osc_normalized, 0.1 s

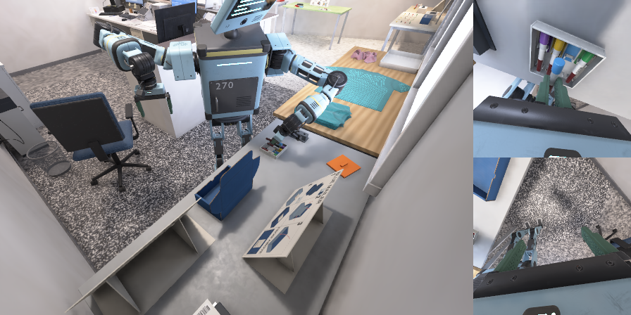R 298 -384 347, 0 0 -100, -1 -100 0, 110. L 279 197 70, -45 -19 -87, 65 -74 -18, 12. Base. Camera 1165 -194 860, -70 13 -70, 19 98 -1

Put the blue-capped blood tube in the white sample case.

[0.000, 0.000, 0.000, 0.000, 0.000, 0.000, -1.00, 0.013, -0.004, -0.010, -0.040, -0.019, -0.021, 1.00, 0.000, 0.000, 0.000]
